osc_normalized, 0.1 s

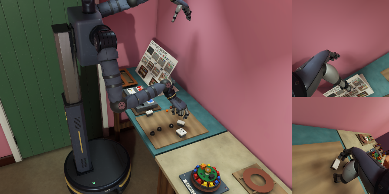R 467 -378 883, 0 1 -100, 65 -76 -1, 54, tips 15 13 124, 24 81 125, 7 82 125, -10 40 66, -21 39 59. L 607 -65 1372, 0 0 -100, -100 0 0, 96, tips 15 12 123, 21 -106 124, 4 -106 125, -13 -107 122, -28 -104 102. Base. Camera -242 -1384 1853, 35 74 -57, 91 -41 3

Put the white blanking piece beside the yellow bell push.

[0.012, -0.030, -0.019, 0.005, -0.004, -0.028, -0.12, 0.000, 0.000, 0.000, 0.000, 0.000, 0.000, 0.000, 0.000, 0.000, 0.000, 0.000, 0.000, 0.000, 0.000, 0.000, 0.000, 0.000, 0.000, 0.000, 0.000, 0.000, -1.00, 0.000, 0.000, 0.000, 0.000, 0.000, 0.000, 0.000, 0.000, 0.000, 0.000, 0.000, 0.000, 0.000, 0.000, 0.000, 0.000, 0.000, 0.000]
